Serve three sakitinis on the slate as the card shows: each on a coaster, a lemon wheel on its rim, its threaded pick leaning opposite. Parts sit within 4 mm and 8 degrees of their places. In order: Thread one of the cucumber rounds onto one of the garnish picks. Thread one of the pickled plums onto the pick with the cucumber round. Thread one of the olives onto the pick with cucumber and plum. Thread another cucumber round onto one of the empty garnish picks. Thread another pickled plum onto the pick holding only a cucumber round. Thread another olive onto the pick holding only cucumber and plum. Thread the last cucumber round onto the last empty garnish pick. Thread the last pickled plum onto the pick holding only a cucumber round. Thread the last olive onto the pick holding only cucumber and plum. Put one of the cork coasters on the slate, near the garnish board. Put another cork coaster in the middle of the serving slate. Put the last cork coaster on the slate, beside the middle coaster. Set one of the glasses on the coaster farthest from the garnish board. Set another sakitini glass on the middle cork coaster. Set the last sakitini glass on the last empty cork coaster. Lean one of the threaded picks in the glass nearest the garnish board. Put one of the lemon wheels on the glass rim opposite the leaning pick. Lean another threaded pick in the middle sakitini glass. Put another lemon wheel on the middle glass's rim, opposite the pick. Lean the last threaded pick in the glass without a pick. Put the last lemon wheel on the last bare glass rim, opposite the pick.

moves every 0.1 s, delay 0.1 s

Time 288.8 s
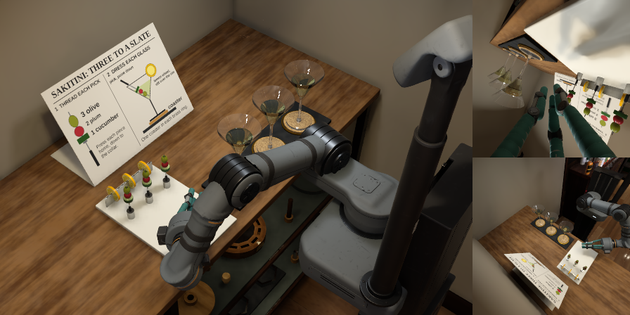C546 R469809520503530595447581476017e496745473

R472508490505505545500
R471508493504504545500
R470508495503504545500
R470508497502503545500
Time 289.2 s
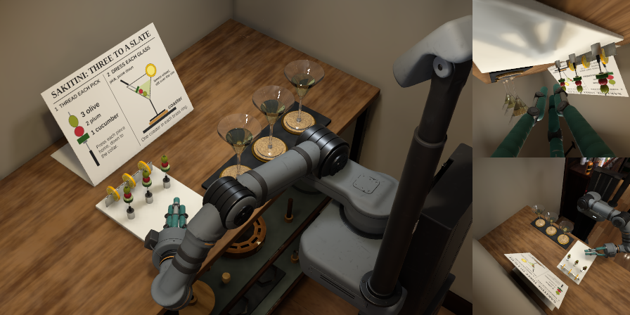C546 R457813516494521598405530488017e493757470

R469508499501502545500
R469508501500502546500
R468508502499501546500
R467508503498500545500
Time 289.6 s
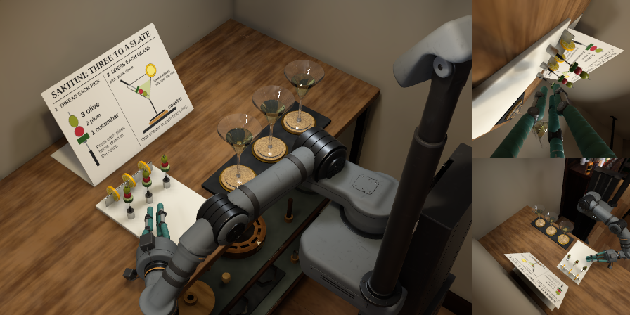C546 R444816515488514598407463494017e489771471

R468508503498499545500e496540506
R472507503498499540500
R479505503498499530500
R486502502498499519500
